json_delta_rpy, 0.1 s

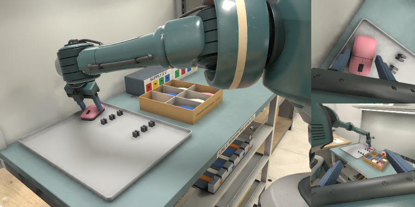R 327 -240 323, 4 100 -7, 93 -1 38, 110. L 511 604 39, 37 -12 -92, -31 -95 0, 63. Base. Camera -413 337 455, 91 2 -41, -1 -100 -7

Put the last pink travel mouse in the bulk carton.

{"left": {"position": {"x": -0.2, "y": 0.0, "z": -2.4}}}
